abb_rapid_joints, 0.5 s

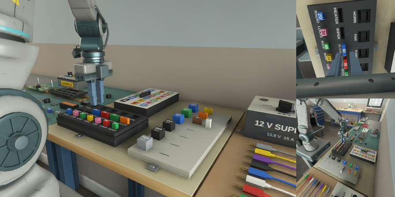R joints -12 12 19 123 -6 45 124, 402 187 86, 0 0 -100, 100 1 0, 18. Torso joints 475. Base. Camera -12 -294 275, 79 54 -29, 57 -82 0
MoveAbsJ [-11.7,12.5,19.1,123.1,-6.0,45.2,124.1], vmax, fine, tool0;
g_MoveTo 17.7;
Set_torso [475.0];
Set_base [0.0,0.0,0.0];

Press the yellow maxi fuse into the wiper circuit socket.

MoveAbsJ [-2.2,14.9,14.3,113.6,-4.9,52.0,108.6], vmax, fine, tool0;
